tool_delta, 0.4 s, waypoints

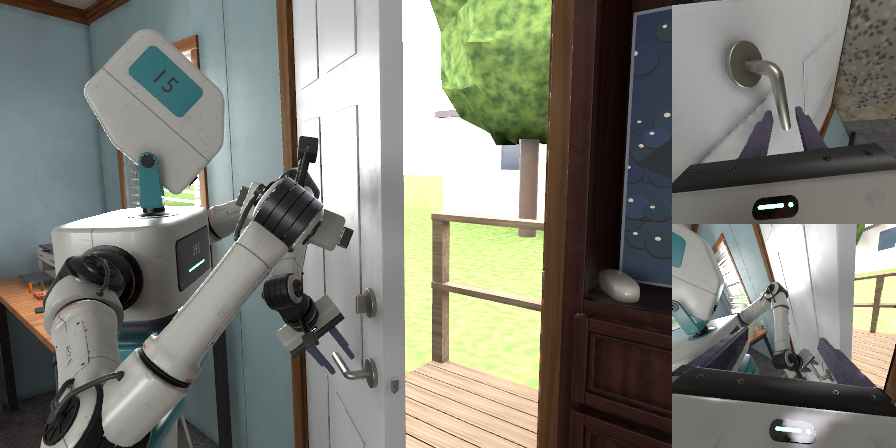R -64 110 800, -4 16 99, 92 40 -3, 128. L -5 461 1063, 40 76 51, -81 56 -20, 42. Camera 1410, 0 15 99, 100 3 0

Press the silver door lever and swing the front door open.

R500500500 L480509448500500500536
